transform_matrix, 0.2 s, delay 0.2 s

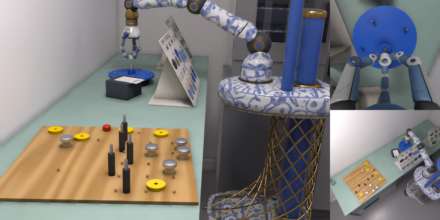R 672 -94 141, 1 1 -100, 81 -59 0, 24, tips 0 -20 146, 18 10 146, -18 10 146. Base. Camera 256 1891 530, 11 -94 -32, -99 -13 2
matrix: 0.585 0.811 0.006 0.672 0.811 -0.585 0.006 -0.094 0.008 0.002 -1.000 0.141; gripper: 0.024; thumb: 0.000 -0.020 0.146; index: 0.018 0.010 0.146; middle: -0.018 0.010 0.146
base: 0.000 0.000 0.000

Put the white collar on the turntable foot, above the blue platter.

matrix: 0.585 0.811 0.008 0.672 0.811 -0.585 0.005 -0.094 0.009 0.003 -1.000 0.124; gripper: 0.010; thumb: 0.000 -0.011 0.142; index: 0.008 0.003 0.142; middle: -0.008 0.002 0.141
